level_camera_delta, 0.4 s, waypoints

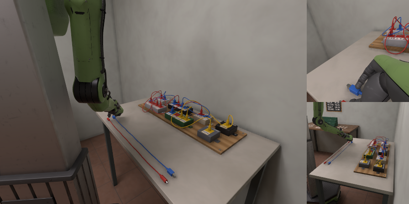R -287 416 869, -54 74 39, 59 0 81, 13, tips 15 27 124, 15 66 125, 6 44 74, -10 40 66. Base. Camera 1258, -1 36 93, 100 2 0

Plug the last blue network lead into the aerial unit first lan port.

R505515528500501501499t500500500i499501500m500500500r500500500 B500500500
